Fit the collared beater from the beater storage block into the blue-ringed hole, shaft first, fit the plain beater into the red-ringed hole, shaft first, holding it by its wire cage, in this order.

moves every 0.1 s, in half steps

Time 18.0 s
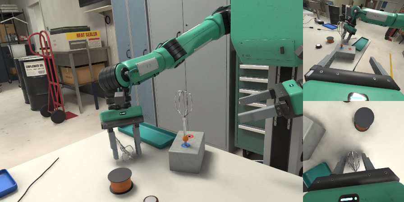C516 R478579388509594467408495461053e519521487 L550547381411531534536500593108e691543367

hold
R502498504499500501460
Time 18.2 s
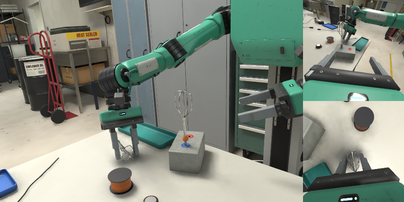C516 R477579388509594467408495461031e520521487 L550547381411531534536500593108e691543367

R502496504499500501469
hold
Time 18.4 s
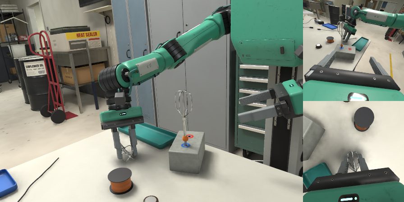C516 R477579388508594467408494461031e519522488 L550547381411531534536500593108e691543367

hold
hold
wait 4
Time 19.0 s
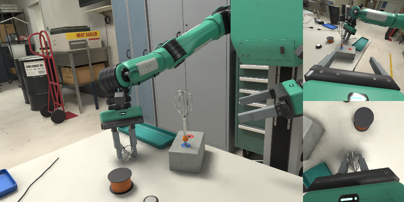C516 R477579388508594467408494461031e519522488 L550547381411531534536500593108e691543367

R503496506
hold
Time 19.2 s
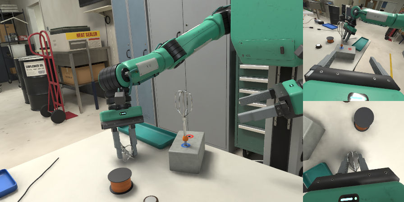C516 R478579388508594467408494461031e519522488 L550547381411531534536500593108e691543367

hold
hold
R502486504
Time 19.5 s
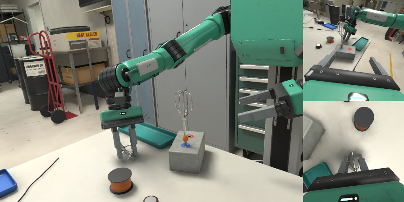C516 R478579388508594467408494461031e519522488 L550547381411531534536500593108e691543367

R503470506
R506448506496500499500
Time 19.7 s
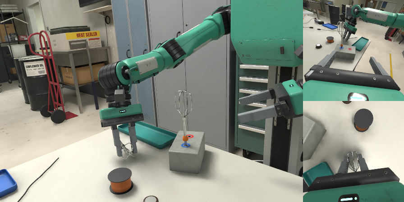C516 R478577388508594467408494461031e518521489 L550547381411531534536500593108e691543367

R511430505491502497500e484502520
R521420507480502492500
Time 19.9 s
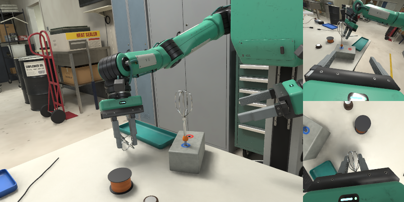C516 R478570388508593464408494462031e516522492 L550547381411531534536500593108e691543367

R536418509466504490500
R543428513457506487500
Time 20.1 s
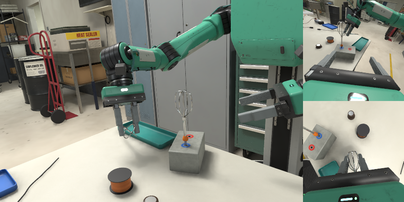C516 R481563389510590457407493463031e512526500 L550547381411531534536500593108e691543367

R550436514452506484500
R551442513449506484500
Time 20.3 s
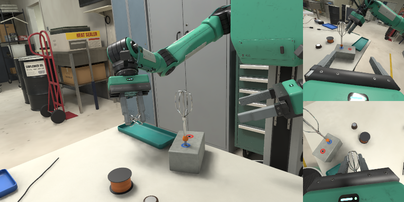C516 R486554390513578439406491468031e510534509 L550547382411531534536500593108e691543367

R551444513449508484500
R550442514447508486500
